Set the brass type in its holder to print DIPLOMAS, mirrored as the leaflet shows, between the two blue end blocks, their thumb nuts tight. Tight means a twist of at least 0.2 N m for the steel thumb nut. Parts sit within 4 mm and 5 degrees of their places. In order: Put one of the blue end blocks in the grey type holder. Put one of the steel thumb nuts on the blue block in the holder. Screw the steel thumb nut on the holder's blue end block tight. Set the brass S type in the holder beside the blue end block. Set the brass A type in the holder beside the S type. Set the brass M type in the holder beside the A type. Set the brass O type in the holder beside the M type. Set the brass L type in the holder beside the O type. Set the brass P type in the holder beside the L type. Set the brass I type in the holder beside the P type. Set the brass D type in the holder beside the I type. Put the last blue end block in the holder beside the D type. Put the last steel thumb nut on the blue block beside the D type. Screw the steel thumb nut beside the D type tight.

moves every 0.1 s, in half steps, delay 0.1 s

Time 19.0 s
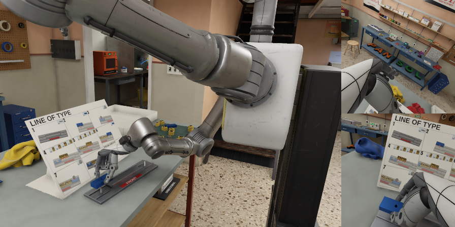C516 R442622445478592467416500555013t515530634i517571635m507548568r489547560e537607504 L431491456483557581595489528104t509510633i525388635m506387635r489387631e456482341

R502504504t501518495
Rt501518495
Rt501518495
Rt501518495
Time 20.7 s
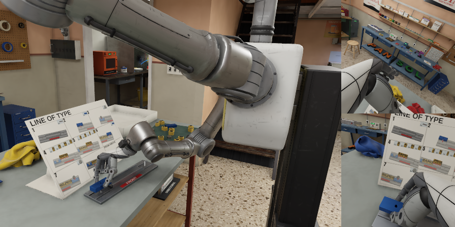C516 R441625447477591465417500555013t515530634i517571635m507548568r489547560e538607505 L431491456483557581595489528104t509510633i525388635m506387635r489387631e456482341

R502506501t502518495
Rt502518495
Rt502518495
Rt502518495
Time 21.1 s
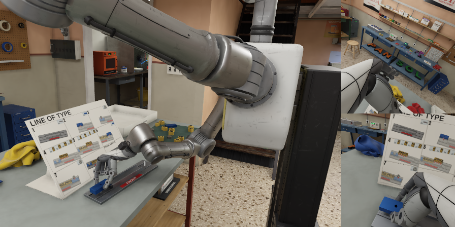C516 R441626446477591465417500555013t515530634i517571635m507548568r489547560e539608505 L431491456483557581595489528104t509510633i525388635m506387635r489387631e456482341

R503498502t502518495
Rt502518495
R503502502499500502500t502518495
R503506502t502518495
R503514502497500501500t502518495
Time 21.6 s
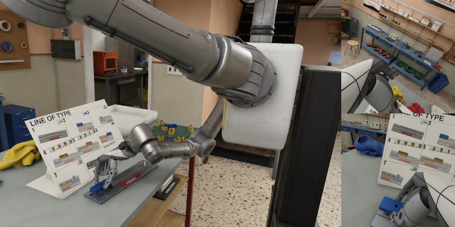C516 R441627447477591465417500555013t515530634i517571635m507548568r489547560e539608505 L431491456483557581595489528104t509510633i525388635m506387635r489387631e456482341

R502518501496500502500t502518495
R502516501t502518495
R503510502t502518495
R503504502499500502500t502518495
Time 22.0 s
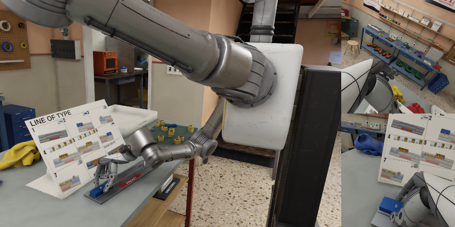C516 R441630446476590464417500555013t515530634i517571635m507548568r489547560e541609505 L431491456483557581595489528104t509510633i525388635m506387635r489387631e456482341

Rt502517495
Rt502518495i502482494
Rt502518495
Rt502514497i502486496
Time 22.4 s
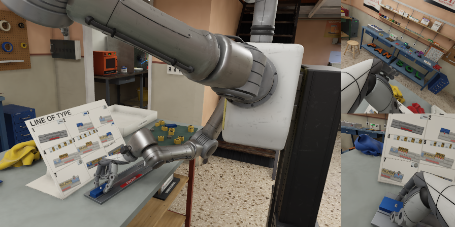C516 R441630446475590463417500555013t515530634i517571635m507548568r489547560e541609505 L431491456483557581595489528104t509510633i525388635m506387635r489387631e456482341

Rt501505499i501495499
Rt500499500i501500500
Ri500501500
Rt500499500i500501500
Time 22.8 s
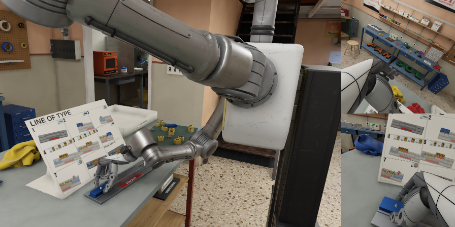C516 R441630447475590463417500555015t515529634i517572635m507548568r489547560e541609505 L431491456483557581595489528104t509510633i525388635m506387635r489387631e456482341

Ri500502500
R502502501t500498500i500504500
Rt499495500i499506500m500499504r500499503
Rt499494500i499506500m500499507r500497506
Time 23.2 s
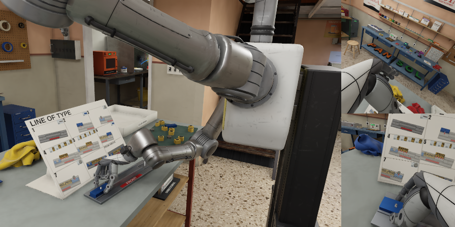C516 R441630447475590463417500555017t515528634i517574635m507548568r489547560e541609505 L431491456483557581595489528104t509510633i525388635m506387635r489387631e456482341

Rt499494500i499503500m500498508r500497507
R502498501i500500501m500500507r500498507
R503490502i500499500m500500505
R503478502r500500503
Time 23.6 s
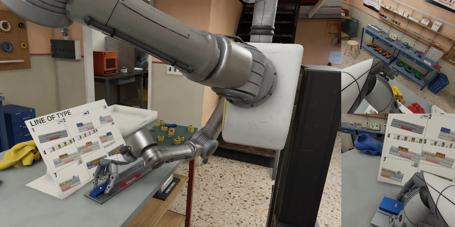C516 R441630447476590463417500555024t514522634i516579636m507547578r489543569e541609505 L431491456483557581595489528104t509510633i525388635m506387635r489387631e456482341

R502460501t500501500e482492503
R502450501t500502500m500500501r500500501e477488503
R503454499e475486507
R503468499e478488510
